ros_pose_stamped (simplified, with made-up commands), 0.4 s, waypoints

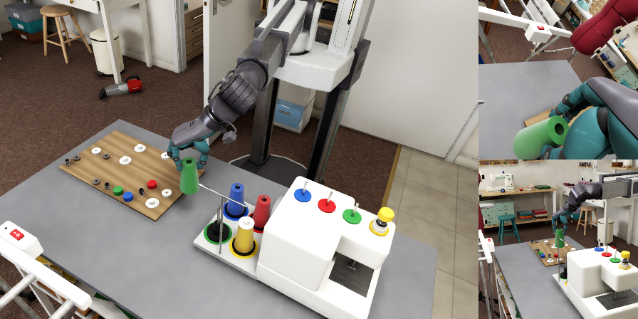R 732 89 231, 0 -3 -100, 58 -82 2, 32, tips 14 21 122, 24 68 123, 6 68 123, -8 29 64, -17 31 56. Base. Camera 1201 523 798, -65 -39 -65, -56 82 6
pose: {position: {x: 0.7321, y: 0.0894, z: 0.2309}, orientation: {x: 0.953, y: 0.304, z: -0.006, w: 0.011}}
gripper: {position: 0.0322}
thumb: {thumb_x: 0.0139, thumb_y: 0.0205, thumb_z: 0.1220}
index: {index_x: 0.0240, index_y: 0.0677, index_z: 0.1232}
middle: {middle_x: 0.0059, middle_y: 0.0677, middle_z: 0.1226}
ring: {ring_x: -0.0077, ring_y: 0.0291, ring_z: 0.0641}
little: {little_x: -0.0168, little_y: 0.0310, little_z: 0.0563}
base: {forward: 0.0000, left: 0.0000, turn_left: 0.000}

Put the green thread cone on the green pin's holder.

pose: {position: {x: 0.7292, y: 0.1825, z: 0.2190}, orientation: {x: 0.952, y: 0.305, z: -0.007, w: 0.009}}
gripper: {position: 0.0171}
thumb: {thumb_x: 0.0159, thumb_y: 0.0325, thumb_z: 0.1195}
index: {index_x: 0.0228, index_y: 0.0597, index_z: 0.1215}
middle: {middle_x: 0.0065, middle_y: 0.0631, middle_z: 0.1214}
ring: {ring_x: -0.0080, ring_y: 0.0294, ring_z: 0.0628}
little: {little_x: -0.0162, little_y: 0.0310, little_z: 0.0569}
base: {forward: 0.0000, left: 0.0003, turn_left: 0.000}
